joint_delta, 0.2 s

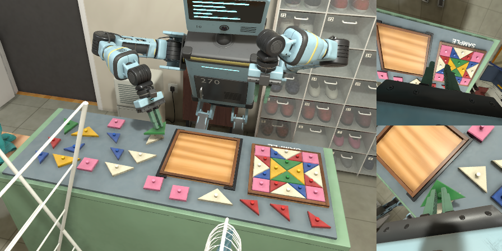R joints 148 55 -111 115 -76 55 0, 521 -186 93, 28 41 -87, 83 -56 1, 12. L joints 158 36 -97 92 -60 104 -123, 485 191 253, 0 0 -100, 0 100 0, 23. Torso joints 354. Base. Camera 1488 162 858, -78 -18 -60, -24 97 1

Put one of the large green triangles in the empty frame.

R520414484530384478793497 B500500500
